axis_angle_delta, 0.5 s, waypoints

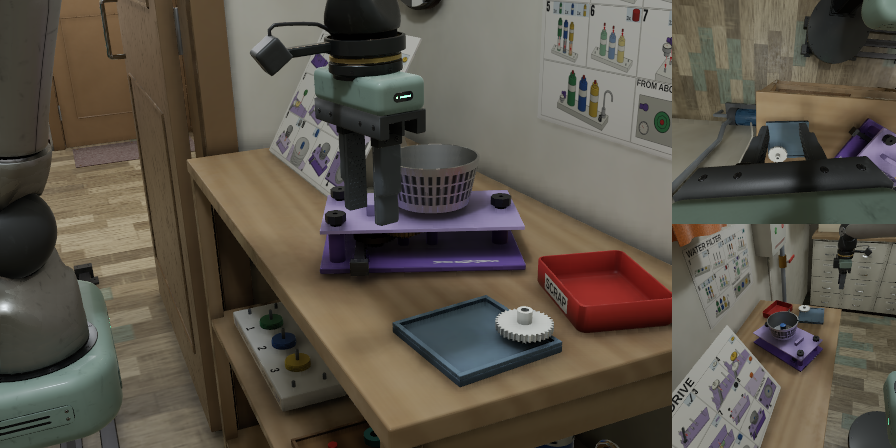R 380 -340 988, 0 0 -100, -16 99 0, 42. Base. Camera 128 -935 1214, 32 88 -35, 93 -36 -5

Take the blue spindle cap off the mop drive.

position: 12.0 15.5 -0.5; rotation: 0.00 0.00 1.00 19.8
base: 0.0 0.0 0.0
